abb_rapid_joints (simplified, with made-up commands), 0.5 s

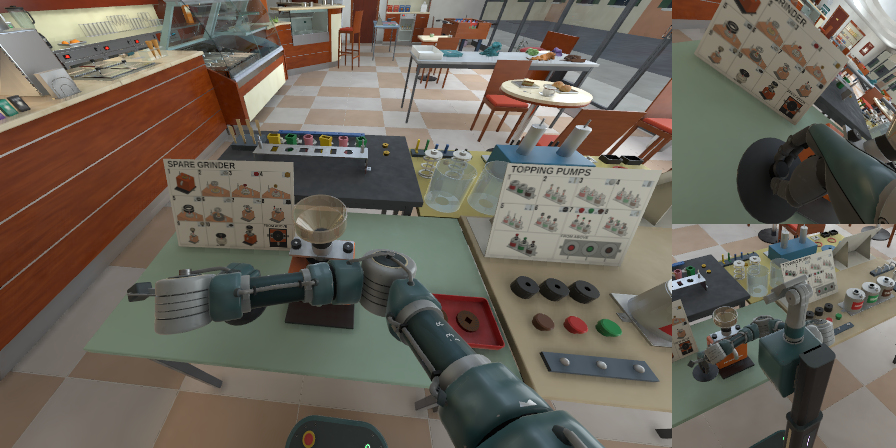R joints 63 -14 -88 100 28 -112 100, 358 256 133, 0 1 -100, 100 1 0, 20, tips 15 27 124, 24 62 126, 6 63 125, -9 40 58, -21 40 53. Torso joints 694. Base. Head 6 46. Camera 133 9 636, 69 7 -72, 10 -99 0
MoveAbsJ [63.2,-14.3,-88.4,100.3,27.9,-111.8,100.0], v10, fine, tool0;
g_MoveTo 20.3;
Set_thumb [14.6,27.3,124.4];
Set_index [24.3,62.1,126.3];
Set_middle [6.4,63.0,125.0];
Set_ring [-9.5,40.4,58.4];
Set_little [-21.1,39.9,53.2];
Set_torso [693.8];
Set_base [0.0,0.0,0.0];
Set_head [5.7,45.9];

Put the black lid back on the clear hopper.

MoveAbsJ [88.1,-8.7,-83.0,106.5,54.4,-110.1,105.5], v300, fine, tool0;
g_MoveTo 5.4;
Set_thumb [16.9,45.5,119.4];
Set_index [22.1,51.0,123.1];
Set_middle [6.1,56.0,122.1];
Set_ring [-10.5,41.5,56.0];
Set_little [-21.3,41.3,51.4];
Set_torso [692.6];
Set_base [-0.1,0.0,0.0];
